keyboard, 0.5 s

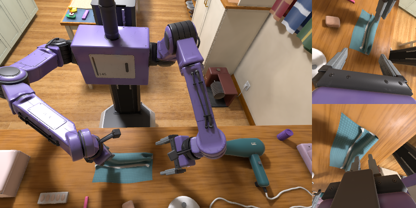R -148 666 221, 17 96 21, -68 -4 73, 27. L 63 613 192, -59 81 4, -17 -17 97, 94. Base. Camera 740, 5 82 57, 100 -6 0

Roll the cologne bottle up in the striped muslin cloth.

R> d28 f2 w17 k11 q17 j3 z3
